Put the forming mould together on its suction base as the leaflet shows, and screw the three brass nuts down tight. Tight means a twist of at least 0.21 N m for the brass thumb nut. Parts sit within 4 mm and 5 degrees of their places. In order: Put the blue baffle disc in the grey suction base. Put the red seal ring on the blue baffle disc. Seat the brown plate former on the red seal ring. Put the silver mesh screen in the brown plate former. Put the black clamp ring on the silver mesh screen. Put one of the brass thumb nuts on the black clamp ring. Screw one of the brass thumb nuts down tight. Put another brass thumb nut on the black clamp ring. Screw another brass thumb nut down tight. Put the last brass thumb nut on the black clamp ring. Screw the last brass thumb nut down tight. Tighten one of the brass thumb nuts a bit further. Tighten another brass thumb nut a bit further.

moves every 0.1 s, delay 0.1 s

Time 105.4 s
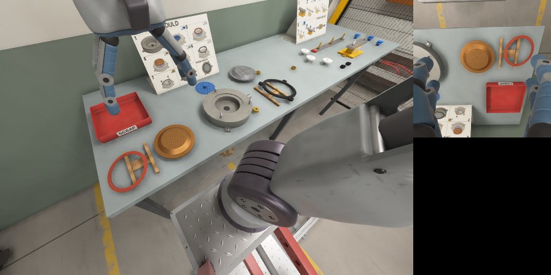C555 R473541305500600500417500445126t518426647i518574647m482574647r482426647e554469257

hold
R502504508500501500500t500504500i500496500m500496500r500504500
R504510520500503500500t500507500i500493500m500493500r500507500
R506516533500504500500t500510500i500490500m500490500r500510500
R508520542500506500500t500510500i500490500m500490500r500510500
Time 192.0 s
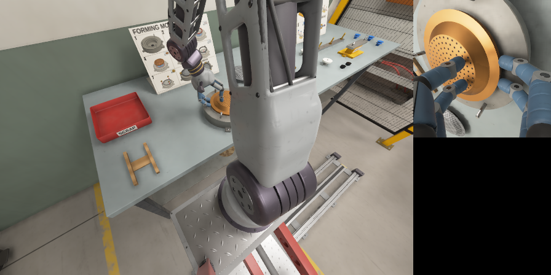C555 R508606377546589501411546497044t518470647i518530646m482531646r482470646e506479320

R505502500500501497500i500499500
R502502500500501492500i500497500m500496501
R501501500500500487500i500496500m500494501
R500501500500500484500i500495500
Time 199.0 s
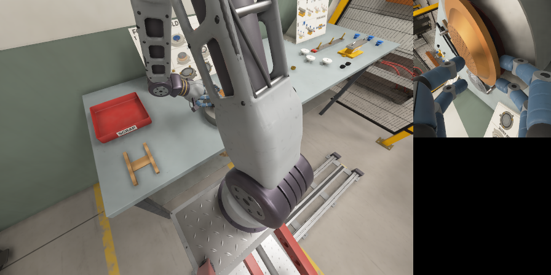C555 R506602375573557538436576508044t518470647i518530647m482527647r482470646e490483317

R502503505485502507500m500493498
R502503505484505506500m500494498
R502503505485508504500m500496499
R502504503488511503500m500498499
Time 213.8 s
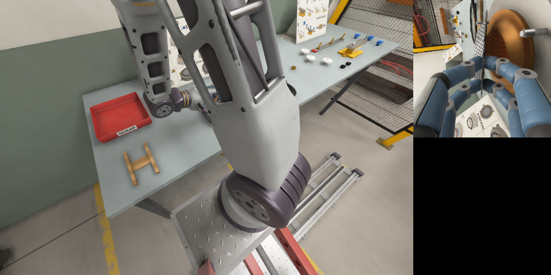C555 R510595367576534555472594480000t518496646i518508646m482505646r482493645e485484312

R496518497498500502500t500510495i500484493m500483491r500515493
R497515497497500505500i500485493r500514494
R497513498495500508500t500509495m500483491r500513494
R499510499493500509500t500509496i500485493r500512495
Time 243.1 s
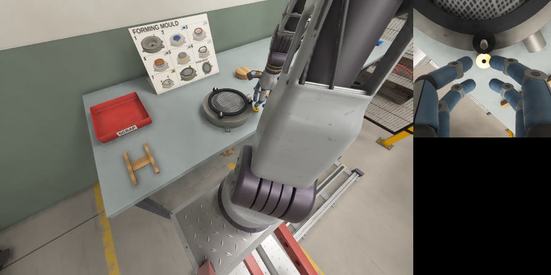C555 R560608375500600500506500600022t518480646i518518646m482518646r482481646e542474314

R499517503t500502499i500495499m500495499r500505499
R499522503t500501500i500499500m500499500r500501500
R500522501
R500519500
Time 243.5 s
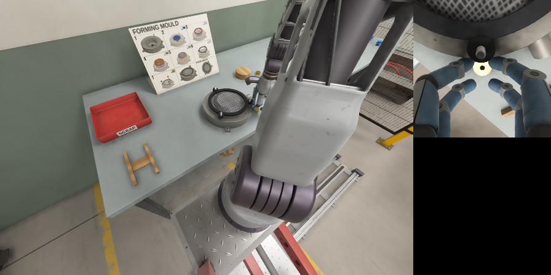C555 R560616375500600499506501600019t518482646i518517646m482517646r482483646e544477319

R500514500
R500507500
hold
hold
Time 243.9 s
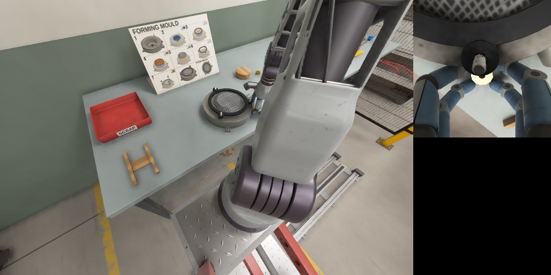C555 R560621375500600500506500600020t518481647i518518646m482518646r482482647e545480324

R500500500500499500500t500502500i500499500m500499500r500502500
R500500500500498500500t500505500i500495500m500495500r500505500
R500500500500498500500
R500500500500497500500t500505500i500495500m500495500r500505500
R500500500500497500500t500505500i500495500m500495500r500505500
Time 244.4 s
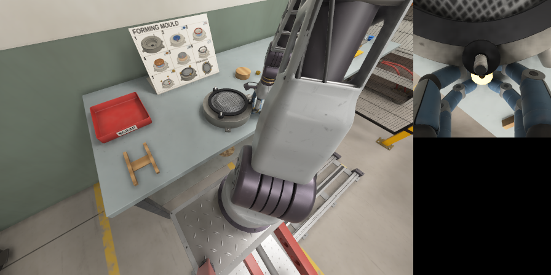C555 R560621375500600500504500600013t518485647i518515647m482515647r482485647e545480324

Rt500505500i500495500m500495500r500505500
R500498500500502500500t501500500i500495500m500495500r500505500
R500494500500505500500t500499500i500501500m500501500r500505500
R500488500t500503499i500497499m500497499r500503499
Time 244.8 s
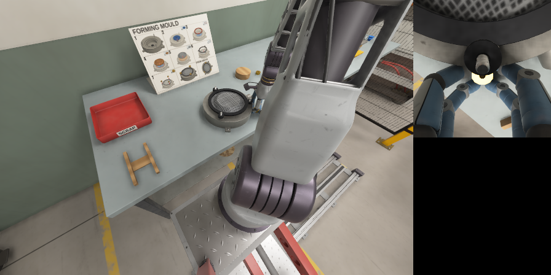C555 R560620375500600499502501600006t518489647i518511647m482511647r482490647e545479324

R500481500t500509497i500492496m500491496r500508496
R500470500t500511496i500487494m500486494r500511494
R499459500500498500500i500485494m500485494r500513494
R495454500500492500500t499508496i500486494m500487494r500513494
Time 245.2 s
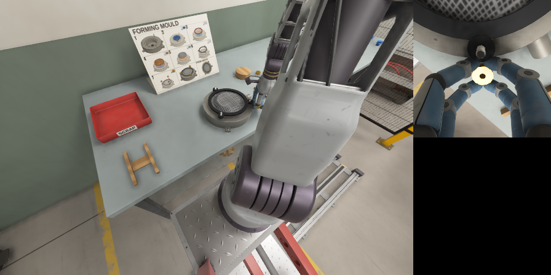C555 R560612375500600500505500600000t519493646i518508646m482507646r482493646e543476317

R490455501500486500500t499509496i500486493m500486493r500514493
R483459502500483500500i500486493
R478463502500483500500
R480471501500487500500
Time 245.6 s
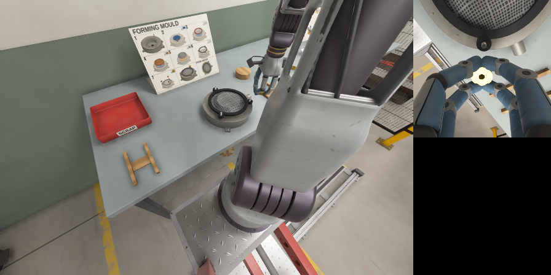C555 R556593376500600500487500599000t519494645i518506645m482506645r482494645e538470304

R485480501499491501500
R492491501499495501500
R498497500
hold
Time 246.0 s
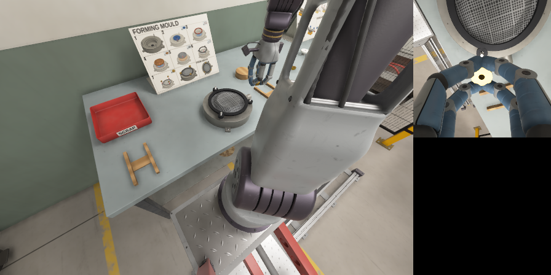C555 R549583376500600500473500596000t519495645i518506645m482506645r482494645e535468298

R500500500
R500502501500499500500
R500510501500495500500
R500519500500490500500
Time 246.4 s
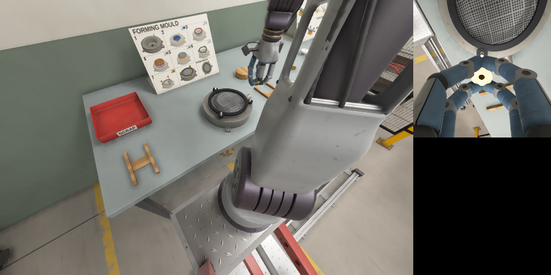C555 R549584376499600500472500596000t519495645i518506645m482506645r482494645e535468299

R500524500500486500500
R500526500500485500500
R500525500500486500500
R500521500501489500500
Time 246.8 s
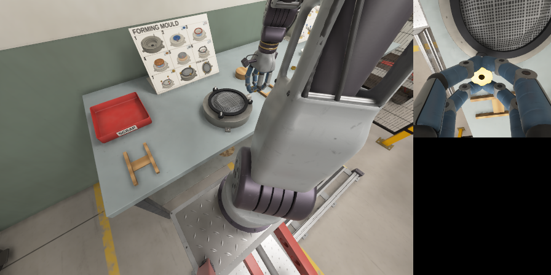C555 R549593376499600499455500589000t519495645i518506645m482506645r482494645e536470305

R500515500501494500500
R500510500500494500500
R500506500500477500500
R500504500500456499500
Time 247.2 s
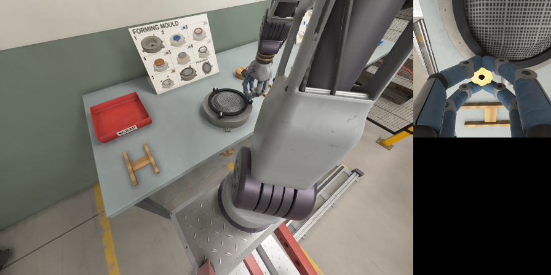C555 R549600376499600500444500583000t519495645i518506645m482506645r482494645e537472309

R500502500501446499500
R500502500500445500500
R501501500500445500500
R500502500500445500500
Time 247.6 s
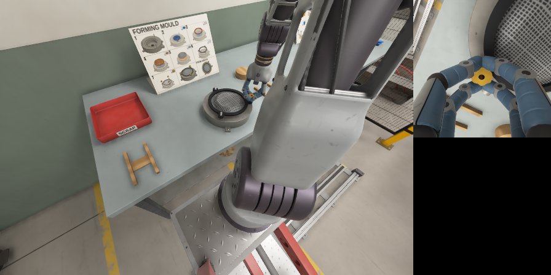C555 R549602376500600500403500524000t519495645i518506645m482506645r482494645e537472310

R500501500500445500500
R500502500500448500500
R500501500501467500500
hold
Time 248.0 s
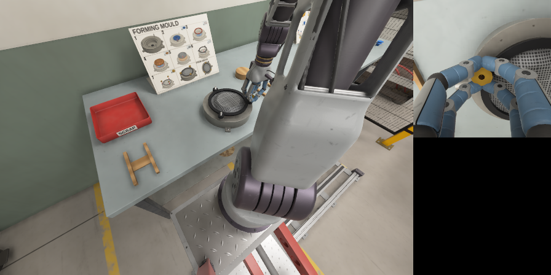C555 R549603376499600499416499446000t519495645i518506645m482506645r482494645e537472311

hold
R500500500500500500500
hold
R501500500500499500500
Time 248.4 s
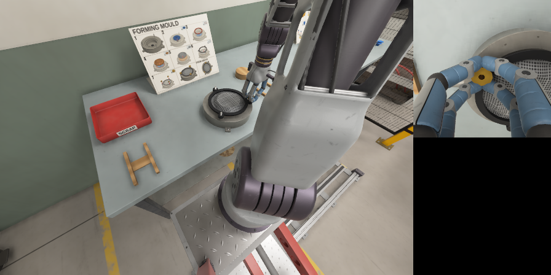C555 R549603376499600500422500437000t519495645i518506645m482506645r482494645e537472310

R500503500500492500500
R500506500500488500500
R500505500500498500500
R500502501500514500500
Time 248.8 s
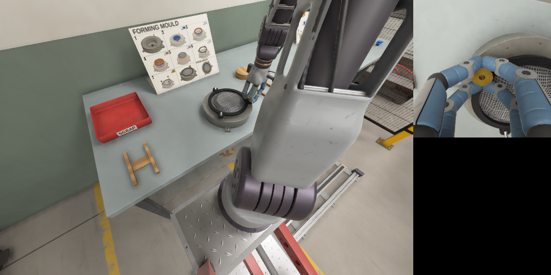C555 R549604376499600500429499430000t519496645i518506645m482506645r482494645e537473311

R500502501500533500500
R500502500499547500500
R500502500499553500500
R500502500500555500500
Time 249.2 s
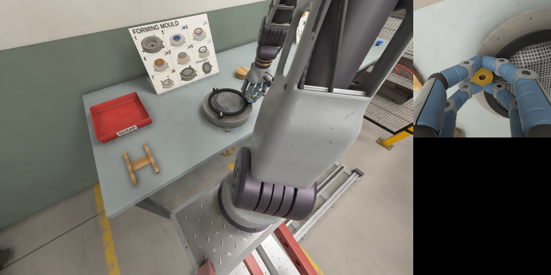C555 R549604376500600500403499475000t519496645i518506645m482505645r482495644e537473311

R500502500500555500500
R500502500500555500500
R500502500500555500500
R500502500500554501500
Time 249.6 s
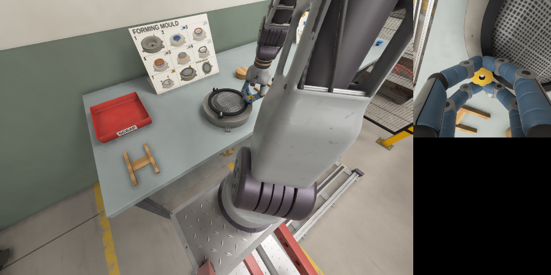C555 R549604376500600500415500553000t519496645i518505645m482505644r482495644e537473311

R500502500500554501500
R500502500499555500500
R500502500499555500500
R500502500500555500500
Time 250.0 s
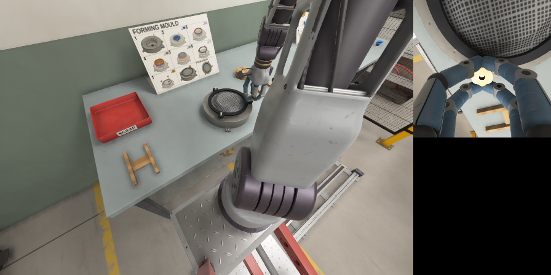C555 R549604376500600500480500598000t519496645i518505645m482505644r482495644e537473311

R500502500500555500500
R500502500500555501500
R500502500500555501500
R500502500500555500500
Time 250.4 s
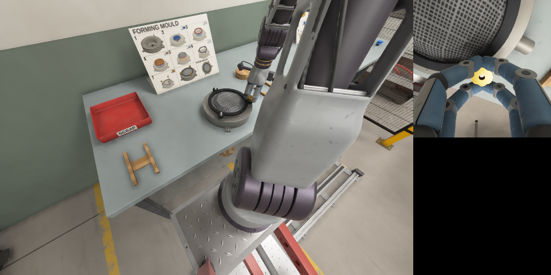C555 R549604376499600500557500582000t519496645i518505644m482505644r482495644e537473312

R500502501500554500500
R500502501500554500500
R500502501500555500500
R500502501500555500500
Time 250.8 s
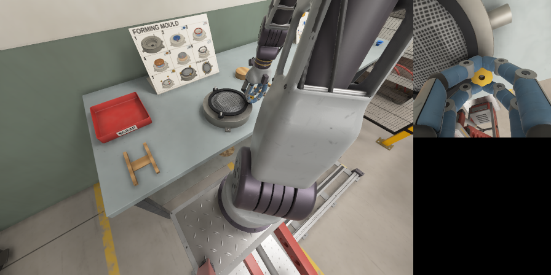C555 R549604376500600500599500516000t519496645i518505644m482505644r482495644e537473312

R500502501500555500500
R500502501500555500500
R500502501500555501500
R500502501500555501500
